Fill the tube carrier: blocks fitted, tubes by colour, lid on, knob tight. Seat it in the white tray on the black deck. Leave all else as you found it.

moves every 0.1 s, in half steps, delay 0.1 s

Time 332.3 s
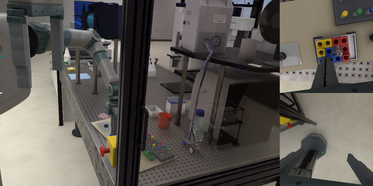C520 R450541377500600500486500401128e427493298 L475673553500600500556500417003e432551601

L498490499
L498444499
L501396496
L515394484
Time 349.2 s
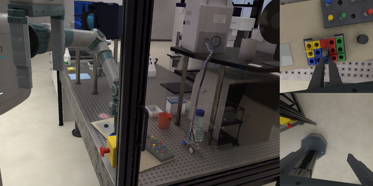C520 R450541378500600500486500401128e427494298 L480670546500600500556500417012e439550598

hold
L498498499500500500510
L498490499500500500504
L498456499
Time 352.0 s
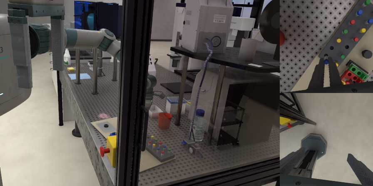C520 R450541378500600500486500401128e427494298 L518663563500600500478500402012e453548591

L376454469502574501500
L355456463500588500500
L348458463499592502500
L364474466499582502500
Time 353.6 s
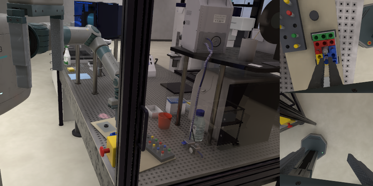C520 R450541378500600500486500401128e427494298 L482663554500600500418500443012e431545602

L499516498
L499534498
L499544498
L499542498
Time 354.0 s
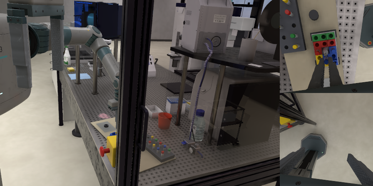C520 R450541378500600500486500401128e427494298 L482666554500600500418500443012e433546601

L498528499
L498514499
L496504499
hold
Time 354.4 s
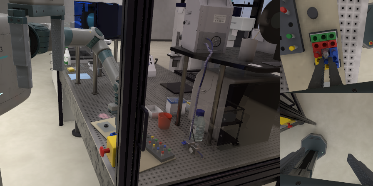C520 R450541378500600500486500401128e427494298 L483670554500600500418500443012e436548600

hold
hold
L498498499500500500510
L498490499500500500504
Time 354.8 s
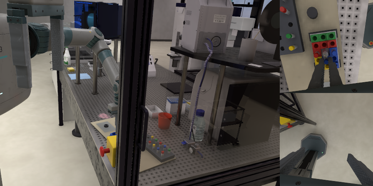C520 R450541378500600500486500401128e427494298 L482670554500600500418500443012e436548600

L498456499
L501422496
L518418489
L542438479
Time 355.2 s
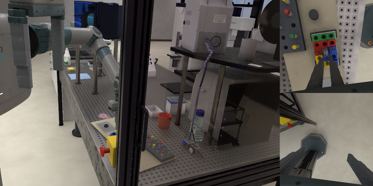C520 R450541378500600500486500401128e427494298 L483664554500600500418500443016e433547601

L574472464
L605498450500500500509
L627520440
L638532435
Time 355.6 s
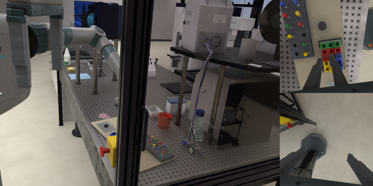C520 R450541378500600500486500401128e427494298 L494659549500600500418500443025e439546599

L639538433e638526410
L632538435
L613532444
L588526455
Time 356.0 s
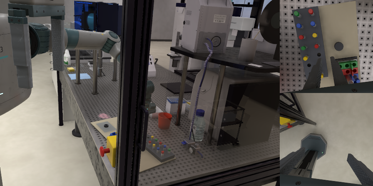C520 R450541378500600500486500401128e427494298 L516666539499600500418499443025e459549586

L557530471
L527534485
L510528495
hold
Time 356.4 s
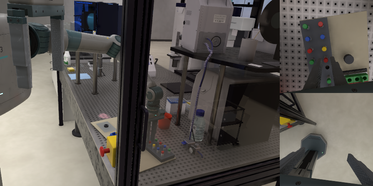C520 R450541377500600500486500401128e427494298 L525671534500600500418500443025e469554577

hold
hold
hold
L498498499500500500475
hold
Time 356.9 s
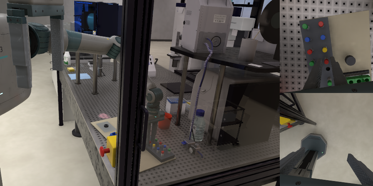C520 R450541377500600500486500401128e427494298 L525672534500600500418500443025e469555576

hold
hold
L496490499
L496456499
L494420498e491458516
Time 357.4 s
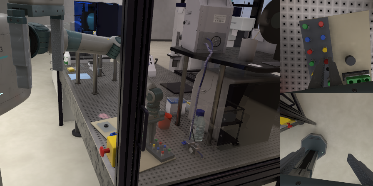C520 R450541377500600500486500401128e427494298 L525672534500600500418500443012e469555576

L475416505
L447434511
L408462523
L378478530
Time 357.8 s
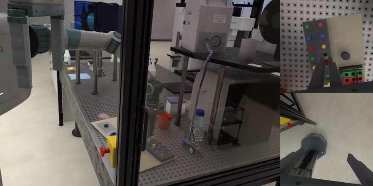C520 R450541377500600500486500401128e427493298 L522661535501600500418500443012e466549581

L358486537
L351490539e396490567
L367498533e411492553
L393504524
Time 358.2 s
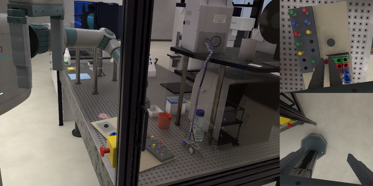C520 R450541378500600500486500401128e427494298 L503659541501600500418501443012e451547592

L431516513
L463522506501502502500
L483520501
hold
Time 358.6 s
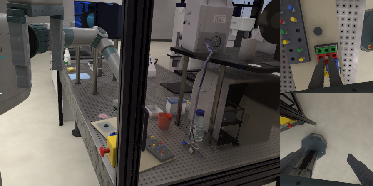C520 R450541378500600500486500401128e427494298 L490661544500600500418500443012e442546597

L496504501500500500500
hold
R494498498
hold
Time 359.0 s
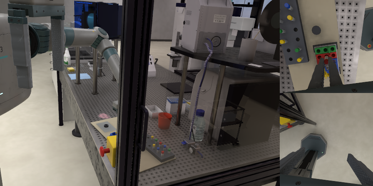C520 R450541378500600500486500401128e427494298 L489662544500600500417500444012e442547597

L499500498
L499518498
L499534498
L498544499
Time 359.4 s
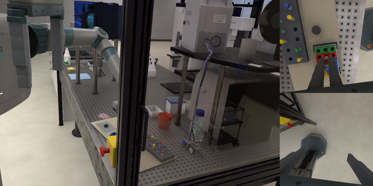C520 R450541377500600500486500401128e427494298 L489663544500600500417500444012e443547597

L500542500
L498528499
L498514499
hold
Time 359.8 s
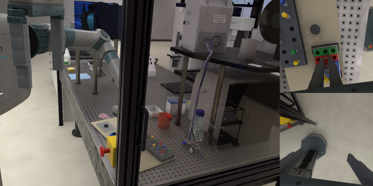C520 R450541377500600500486500401128e427494298 L489670544500600500417500444012e445550595

hold
hold
hold
L499498498500500500510
L499492498500500500504
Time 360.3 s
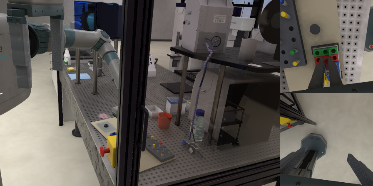C520 R450541377500600500486500401128e427494298 L489670544500600500417500444012e445550595

L498468499
L503446503
L537450524
L576470548500500500509
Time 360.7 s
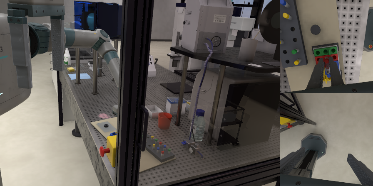C520 R450541377500600500486500401128e427494298 L490667544500600500417500444016e444549596

L608506566e545498476
L619532571e561512464
L590548554e556518465
L553548533e542518473
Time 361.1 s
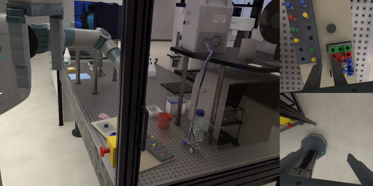C520 R450540377500600500486500401128e427494298 L503666552499600500417499444025e448548594

L519534514
hold
hold
hold
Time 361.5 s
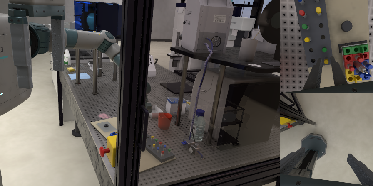C520 R450541378500600500486500401128e427494298 L510672557499600500417499444025e453550590

hold
hold
L498498499501500498475
hold
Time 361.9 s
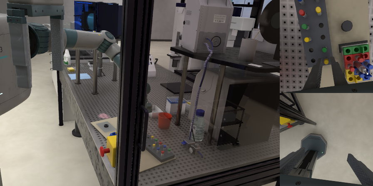C520 R450541377500600500486500401128e427494298 L510672557500600500417500444025e453551590

hold
L496498499500500500500
L499476498
L499434498
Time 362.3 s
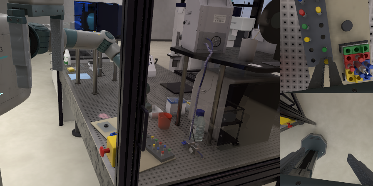C520 R450541378500600500486500401128e427494298 L510672557500600500417500444012e453550591

L488412498
L466422500
L436444504
L406460507
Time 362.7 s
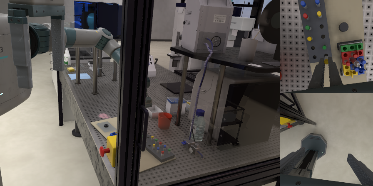C520 R450541377500600500486500401128e427494298 L508661557501600500417501444012e445546595

L383468509
L371474507
L377482507
L394494504
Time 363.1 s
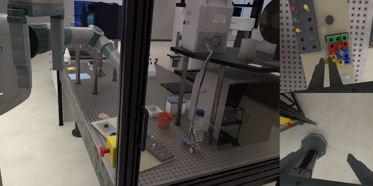C520 R450541378500600500486500401128e427494298 L493657558501600500417501444012e434545601

L424514502
L456534501
L479540500
L492530500
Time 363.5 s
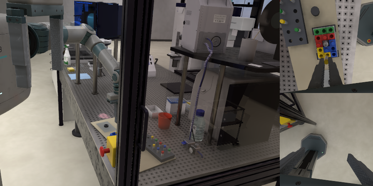C520 R450540377500600500486500401128e427494298 L479659559500600500417500444012e424545604

hold
hold
hold
hold
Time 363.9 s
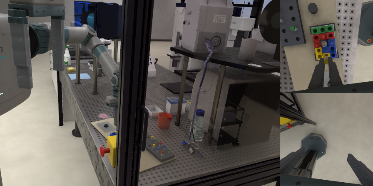C520 R450541378500600500486500401128e427494298 L479662559500600500417500444012e425546604

hold
L499516498e521502494
L499532498e530504490
L501542498e533508489
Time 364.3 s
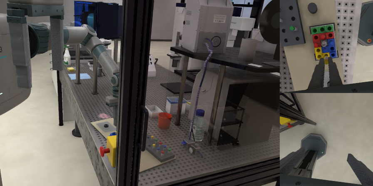C520 R450541378500600500486500401128e427494298 L478663559500600500417500444012e425546604

L498538499
L498526499
hold
hold
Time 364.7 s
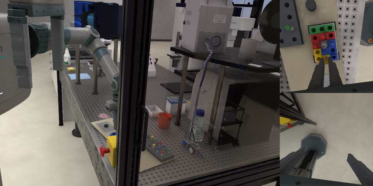C520 R450541378500600500486500401128e427494298 L479669559500600500417500444012e430547602

hold
hold
L499496498500500500510
L499494498500500500504
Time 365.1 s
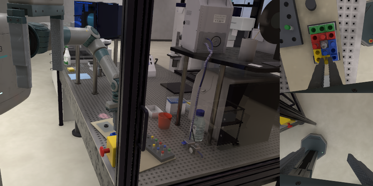C520 R450541378500600500486500401128e427494298 L479670559500600500417500444012e430547602

L499484498
L501474498
L519452491
L546438485
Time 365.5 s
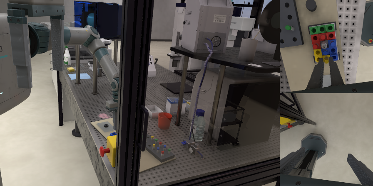C520 R450541378500600500486500401128e427494298 L479668559500600500417500444016e429547602

L587446474
L619470467500500500509
L641506461
L646536458e641524427
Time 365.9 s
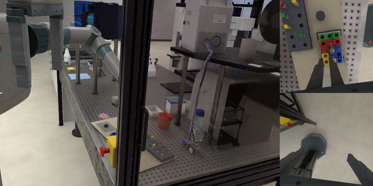C520 R450540378500600500486500401128e427494298 L489661556500600500417500444024e434546601

L628546461e629528426
L601544468e600526436
L563542479e569524452
L533540489
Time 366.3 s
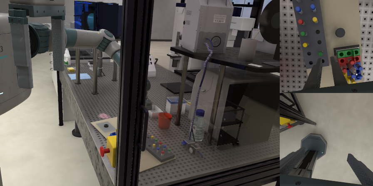C520 R450541377500600500486500401128e427494298 L512668550499600500417499444025e456550588

L512530495
hold
L500506500
hold
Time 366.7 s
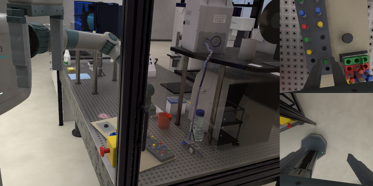C520 R450541377500600500486500401128e427493298 L515672549500600500417500444025e459552586

hold
hold
L496498499500500500475
hold
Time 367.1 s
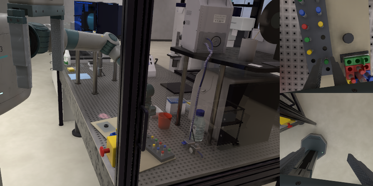C520 R450541377500600500486500401128e427493298 L515672549500600500417500444012e458552586

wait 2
L498490499
L498456499
L491420495
L454416478
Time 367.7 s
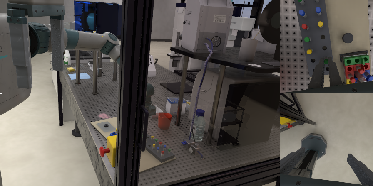C520 R450541377500600500486500401128e427493298 L515670549500600500417500444012e457550588

L412436459
L375464442
L368484438
L397502453e478502512
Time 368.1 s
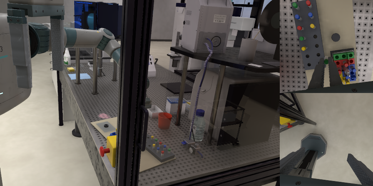C520 R450541377500600500486500401128e427493298 L505661545501600500417501444012e450547592

L440516472
L475516486
hold
L496504499
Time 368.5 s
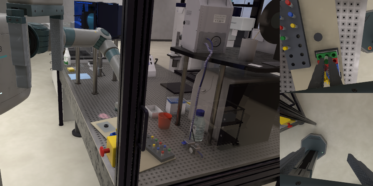C520 R450541377500600500486500401128e427494298 L493662539500600500417500444012e447548594

hold
hold
L496498499
hold
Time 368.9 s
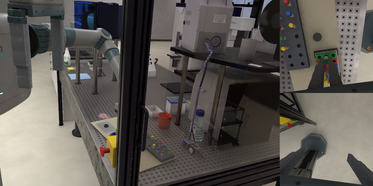C520 R450541377500600500486500401128e427494298 L492663539500600500417500444012e447548594

hold
L499498498
L499498498
hold
hold
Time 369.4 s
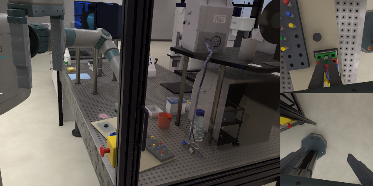C520 R450541377500600500486500401128e427494298 L492663539500600500417500444012e447548594

L498516499
L498536499
L498546499
L498544499
